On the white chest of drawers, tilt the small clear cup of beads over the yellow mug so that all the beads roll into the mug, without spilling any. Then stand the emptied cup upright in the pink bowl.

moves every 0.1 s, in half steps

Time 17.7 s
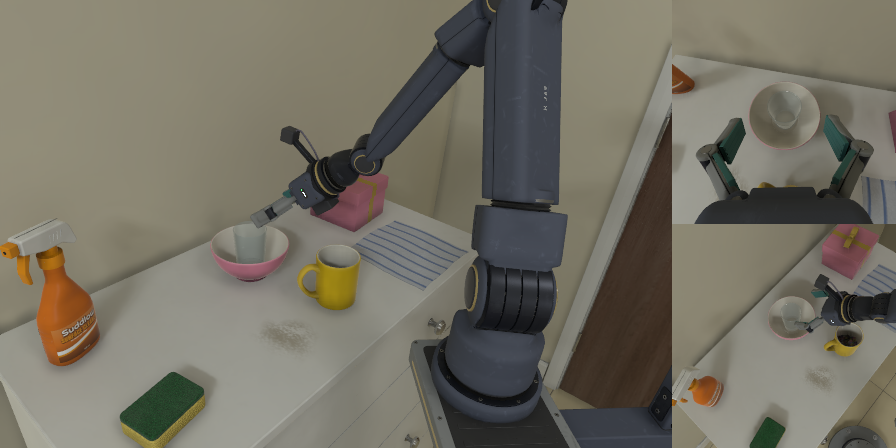C529 R477605446430564533542500591096e553510399

R507486497e520496494
hold
hold
R498500500
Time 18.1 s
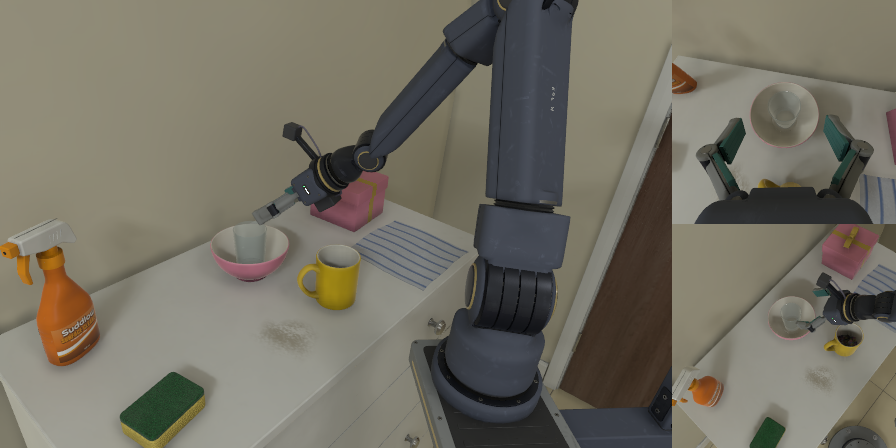C529 R478603446430564532542500591096e556509399

hold
hold
hold
hold
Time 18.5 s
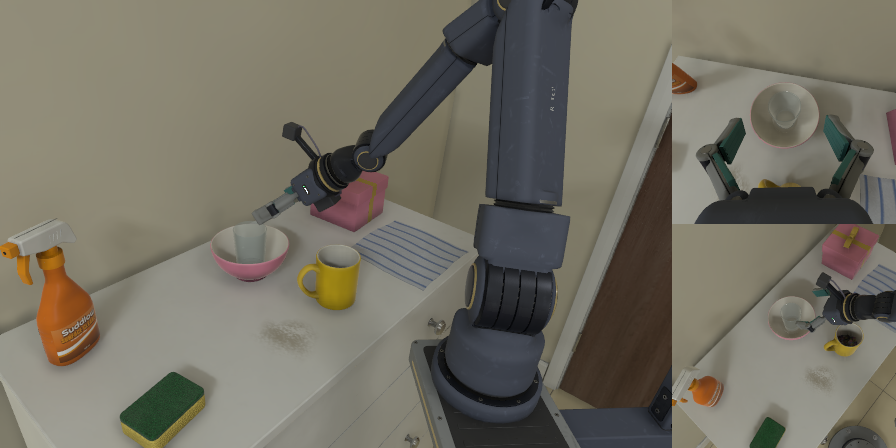C529 R478603446430563532542500591096e556509399

hold
hold
hold
hold
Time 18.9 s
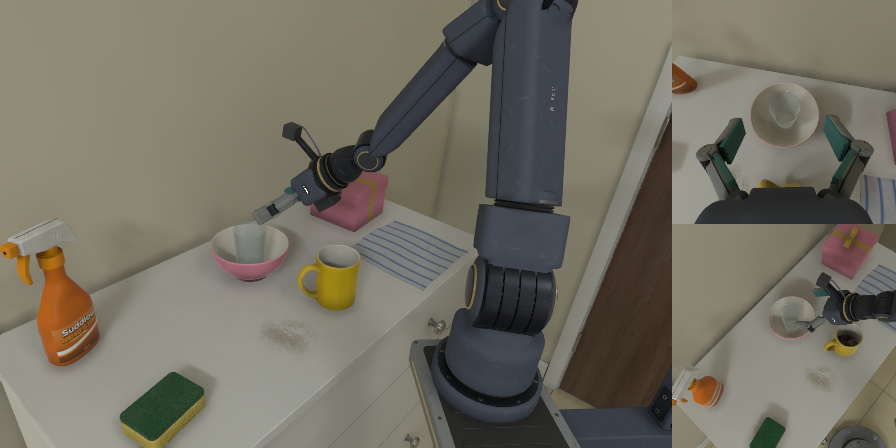C529 R478603446430563532542500591096e556509399

done
